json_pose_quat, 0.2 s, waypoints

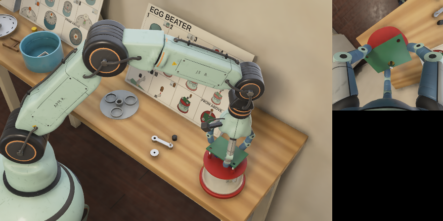R 314 -434 149, -15 1 -99, 87 48 -13, 84, tips 0 -49 147, 48 28 146, -40 22 146. Base. Camera -356 -758 1170, 50 41 -76, 63 -78 0
{"arm": {"position": [0.314, -0.434, 0.149], "rotation": [0.068, -0.507, -0.859, 0.034], "gripper": 0.084, "thumb": [0.000, -0.049, 0.147], "index": [0.048, 0.028, 0.146], "middle": [-0.040, 0.022, 0.146]}, "base": [0.000, 0.000, 0.000]}

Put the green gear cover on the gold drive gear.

{"arm": {"position": [0.313, -0.434, 0.148], "gripper": 0.069, "thumb": [0.000, -0.041, 0.146], "index": [0.043, 0.023, 0.146], "middle": [-0.031, 0.015, 0.145]}}
